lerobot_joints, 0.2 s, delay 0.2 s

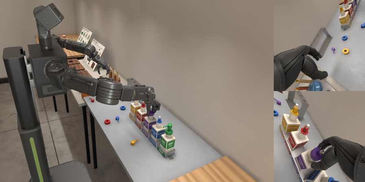R joints 102 67 -123 100 85 -32 9, 538 -316 158, -2 -1 -100, 90 44 -2, 45, tips 13 11 105, 20 68 105, 6 68 106, -8 34 55, -18 33 49. L joints 83 81 -93 125 72 -47 20, 454 268 203, 0 0 -100, -87 50 0, 45, tips 12 -11 104, 20 -68 105, 5 -68 106, -8 -34 55, -18 -33 50. Torso joints 753. Base. Camera -46 -1177 829, 43 78 -45, 88 -47 4
{"right_j1.pos": 101.9, "right_j2.pos": 67.2, "right_j3.pos": -122.7, "right_j4.pos": 100.0, "right_j5.pos": 85.0, "right_j6.pos": -32.3, "right_j7.pos": 8.8, "right_grip.pos": 55, "right_thumb_x.pos": 12.5, "right_thumb_y.pos": 10.7, "right_thumb_z.pos": 104.6, "right_index_x.pos": 20.1, "right_index_y.pos": 68.0, "right_index_z.pos": 105.3, "right_middle_x.pos": 5.7, "right_middle_y.pos": 68.0, "right_middle_z.pos": 105.5, "right_ring_x.pos": -7.9, "right_ring_y.pos": 33.6, "right_ring_z.pos": 54.8, "right_little_x.pos": -18.2, "right_little_y.pos": 33.0, "right_little_z.pos": 48.6, "left_j1.pos": 82.9, "left_j2.pos": 80.7, "left_j3.pos": -92.8, "left_j4.pos": 124.6, "left_j5.pos": 71.7, "left_j6.pos": -47.0, "left_j7.pos": 19.7, "left_grip.pos": 56, "left_thumb_x.pos": 12.4, "left_thumb_y.pos": -10.6, "left_thumb_z.pos": 104.2, "left_index_x.pos": 19.9, "left_index_y.pos": -68.1, "left_index_z.pos": 105.2, "left_middle_x.pos": 5.4, "left_middle_y.pos": -68.2, "left_middle_z.pos": 105.5, "left_ring_x.pos": -8.3, "left_ring_y.pos": -33.6, "left_ring_z.pos": 55.2, "left_little_x.pos": -17.8, "left_little_y.pos": -33.0, "left_little_z.pos": 49.8, "t1.pos": 753.0, "forward.pos": 0.0, "left.pos": 0.0, "turn_left.pos": 0.0}

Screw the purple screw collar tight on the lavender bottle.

{"right_j1.pos": 87.0, "right_j2.pos": 58.9, "right_j3.pos": -103.7, "right_j4.pos": 75.1, "right_j5.pos": 129.9, "right_j6.pos": -59.9, "right_j7.pos": -75.9, "right_grip.pos": 55, "right_thumb_x.pos": 12.5, "right_thumb_y.pos": 11.0, "right_thumb_z.pos": 104.6, "right_index_x.pos": 20.1, "right_index_y.pos": 67.8, "right_index_z.pos": 105.3, "right_middle_x.pos": 5.7, "right_middle_y.pos": 68.1, "right_middle_z.pos": 105.5, "right_ring_x.pos": -7.9, "right_ring_y.pos": 33.7, "right_ring_z.pos": 54.6, "right_little_x.pos": -18.0, "right_little_y.pos": 32.9, "right_little_z.pos": 49.0, "left_j1.pos": 82.8, "left_j2.pos": 80.7, "left_j3.pos": -92.9, "left_j4.pos": 124.5, "left_j5.pos": 71.6, "left_j6.pos": -46.9, "left_j7.pos": 19.7, "left_grip.pos": 56, "left_thumb_x.pos": 12.5, "left_thumb_y.pos": -10.4, "left_thumb_z.pos": 104.1, "left_index_x.pos": 19.9, "left_index_y.pos": -67.6, "left_index_z.pos": 105.2, "left_middle_x.pos": 5.4, "left_middle_y.pos": -68.2, "left_middle_z.pos": 105.5, "left_ring_x.pos": -8.3, "left_ring_y.pos": -33.6, "left_ring_z.pos": 55.0, "left_little_x.pos": -17.6, "left_little_y.pos": -33.0, "left_little_z.pos": 49.9, "t1.pos": 753.3, "forward.pos": 0.0, "left.pos": 0.0, "turn_left.pos": 0.0}
